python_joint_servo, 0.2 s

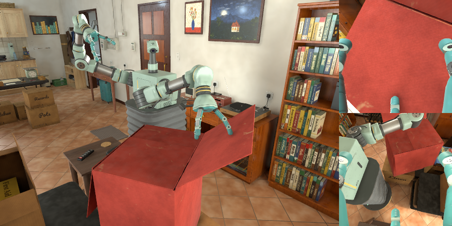R joints 111 29 -34 88 -92 127 -111, 333 -81 1559, -13 76 -63, 92 -14 -37, 142, tips 0 -82 147, 71 41 147, -71 41 147. L joints 99 23 61 100 66 124 94, 308 711 1293, 30 45 -84, -17 -84 -52, 142, tips 0 82 147, 71 -41 147, -71 -42 146. Torso joints 489. Camera 927 1199 1672, -61 -70 -35, -75 66 -1
right.servo_j([1.940, 0.500, -0.589, 1.527, -1.611, 2.215, -1.932])
right.gripper.move(0.142)
right.move_thumb(0.000, -0.082, 0.147)
right.move_index(0.071, 0.041, 0.147)
right.move_middle(-0.071, 0.041, 0.147)
left.servo_j([1.724, 0.400, 1.071, 1.737, 1.144, 2.159, 1.644])
left.gripper.move(0.142)
left.move_thumb(0.000, 0.082, 0.147)
left.move_index(0.071, -0.041, 0.147)
left.move_middle(-0.071, -0.042, 0.146)
torso.move(0.489)

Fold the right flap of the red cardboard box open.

right.servo_j([1.940, 0.501, -0.589, 1.527, -1.611, 2.216, -1.934])
left.servo_j([1.651, 0.447, 1.123, 1.744, 1.234, 2.138, 1.614])
